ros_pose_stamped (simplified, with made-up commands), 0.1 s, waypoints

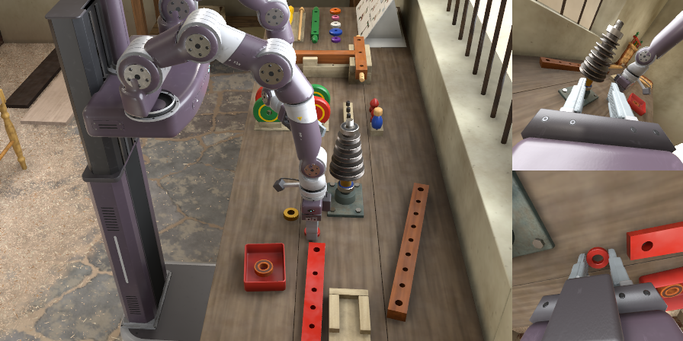R 444 -207 816, 1 0 -100, -5 -100 0, 40. L 443 52 954, 58 -82 -5, -77 -56 30, 42. Base. Camera 447 -1319 1869, -10 79 -61, 99 9 -5
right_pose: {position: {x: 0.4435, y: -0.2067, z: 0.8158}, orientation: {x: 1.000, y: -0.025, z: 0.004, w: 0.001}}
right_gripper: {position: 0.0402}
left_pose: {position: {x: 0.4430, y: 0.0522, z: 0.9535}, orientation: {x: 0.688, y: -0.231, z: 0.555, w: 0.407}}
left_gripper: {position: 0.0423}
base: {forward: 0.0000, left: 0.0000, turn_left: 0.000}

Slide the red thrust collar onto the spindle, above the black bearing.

right_pose: {position: {x: 0.4440, y: -0.2068, z: 0.8161}, orientation: {x: 1.000, y: -0.025, z: 0.002, w: -0.001}}
right_gripper: {position: 0.0302}
left_pose: {position: {x: 0.4429, y: 0.0526, z: 0.9535}, orientation: {x: 0.687, y: -0.233, z: 0.555, w: 0.407}}
base: {forward: 0.0003, left: 0.0003, turn_left: 0.000}
